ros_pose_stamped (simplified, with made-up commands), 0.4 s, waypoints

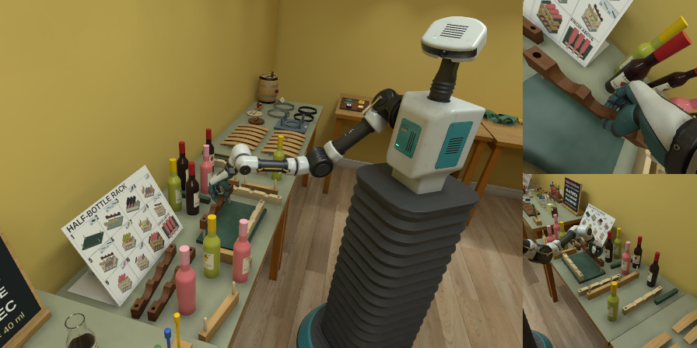R 577 -400 103, -11 10 -99, 86 -50 -14, 19, tips 14 29 124, 21 64 125, 4 63 125, -12 60 121, -28 60 109. Base. Camera 893 770 902, -34 -81 -48, -93 35 7
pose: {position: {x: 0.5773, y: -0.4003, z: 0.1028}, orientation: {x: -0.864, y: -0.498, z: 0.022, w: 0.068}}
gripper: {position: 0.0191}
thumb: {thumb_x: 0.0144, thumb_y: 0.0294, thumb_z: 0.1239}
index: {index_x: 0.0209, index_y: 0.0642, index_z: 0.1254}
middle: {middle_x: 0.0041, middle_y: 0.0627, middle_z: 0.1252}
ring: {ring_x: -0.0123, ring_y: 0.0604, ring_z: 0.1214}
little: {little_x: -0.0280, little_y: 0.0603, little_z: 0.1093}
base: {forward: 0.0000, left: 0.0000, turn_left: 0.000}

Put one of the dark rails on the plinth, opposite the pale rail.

pose: {position: {x: 0.5764, y: -0.4002, z: 0.0961}, orientation: {x: -0.864, y: -0.498, z: 0.022, w: 0.068}}
gripper: {position: 0.0045}
thumb: {thumb_x: 0.0144, thumb_y: 0.0535, thumb_z: 0.1156}
index: {index_x: 0.0206, index_y: 0.0491, index_z: 0.1200}
middle: {middle_x: 0.0040, middle_y: 0.0553, middle_z: 0.1223}
ring: {ring_x: -0.0120, ring_y: 0.0569, ring_z: 0.1203}
little: {little_x: -0.0279, little_y: 0.0612, little_z: 0.1093}
base: {forward: -0.0002, left: 0.0001, turn_left: -0.001}
